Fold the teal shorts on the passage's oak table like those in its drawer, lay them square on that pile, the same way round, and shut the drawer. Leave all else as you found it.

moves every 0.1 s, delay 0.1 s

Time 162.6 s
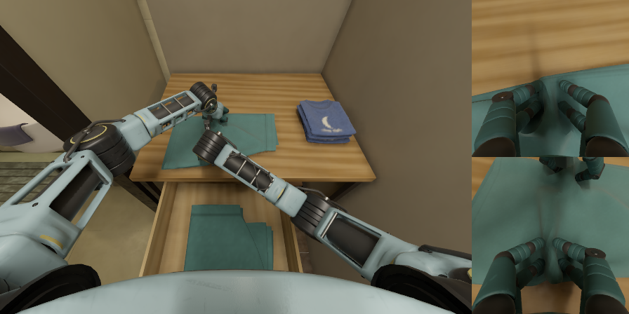C555 R474625341488582556598500521007t519486629i519509627m481517629r481485628e544602273 L477626389510584554598500481021t519520631i519483630m481478630r481521630e428568297 E500555

Rt500496502i500507503r500494503 Lt500494499i500509498m500508498r500491498
Rt500504499i500494499m500496499r500504500 Lt500501501i500496501m500502501r500503501
Rt500501500i500501501m500502501r500498501 Lt500494498i500509497m500510497r500490497
Rt500506498i500492498m500491498r500508498 Lt500502501i500495502m500501501r500500501
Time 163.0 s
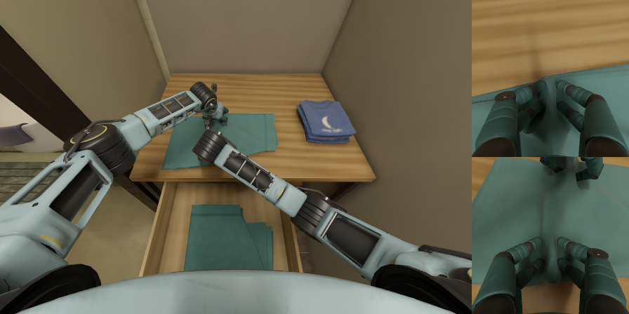C555 R474625341488582556598500521015t519483630i519514630m481517630r481484630e544602273 L476626389510584554598500481014t519516630i519486630m481481630r481519630e428568297 E500555

Rt500500501i500503501m500499501r500500501 Lt500500501i500498502m500498501r500497501
Rt500507498i500489496m500489497r500511497 Lt500497500i500504499m500506499r500493499
Rt500515494i500477489m500476489r500523489 Lt500500501i500498501m500502501r500498501
Rt500518491i500473485m500472485r500528485 Lt500494498i500510497m500510498r500490497
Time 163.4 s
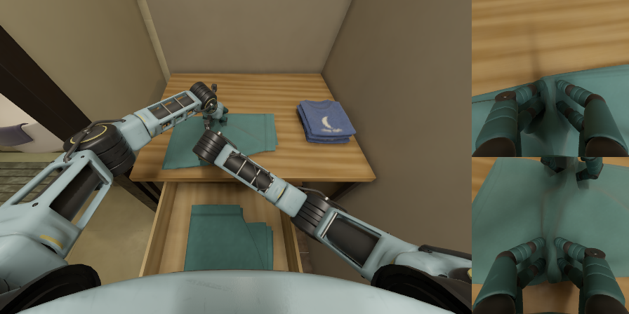C555 R474625341488582556598500521007t519487630i519510629m481515630r481487629e544602273 L477626389510584554598500481011t519514631i519487630m481482630r481517630e428568297 E500555

Rt500514493i500479488m500475487r500524487 Lt500501500i500499501m500499501r500500501
Ri500480490m500477489r500519490 Lt500494498i500508497m500508497r500491497
Rt500516492i500476486m500473485r500523487 Lt500498501i500501502m500498501r500502501
Rt500525485i500466474m500463473r500533475 Li500502501
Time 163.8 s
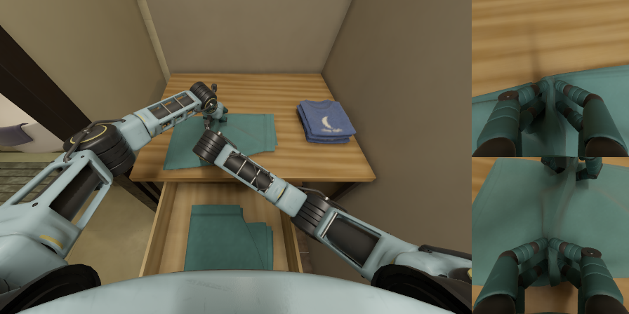C555 R474625341488582556598500521000t519490629i519506628m481512629r481493627e544602273 L477626389510584554598500481004t519511630i519491629m481484630r481516630e428568297 E500555

Rt500526483i500465471m500461470r500535472 Lt500498501i500501502r500502501
Rt500527483r500535472 Lt500496501i500504501
Lt500496500i500505500
Lt500495500i500506500
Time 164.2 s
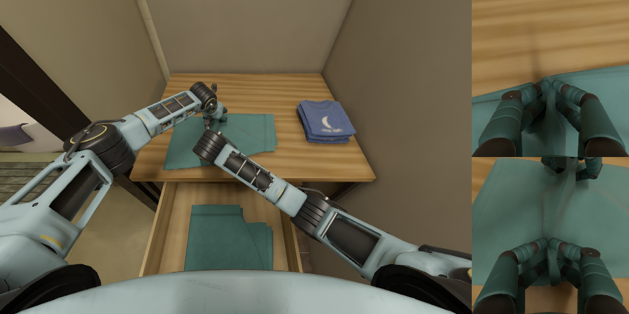C555 R474625341488582556598500521000t519490629i519505627m481511628r481494627e544602273 L476626389510584554598500481000t519508631i519493632m481483630r481517631e428568297 E500555

Lt500494500i500507500
Li500507499
Lt500496498i500506497m500501500r500499500
Lt500484491i500526485m500521492r500479492
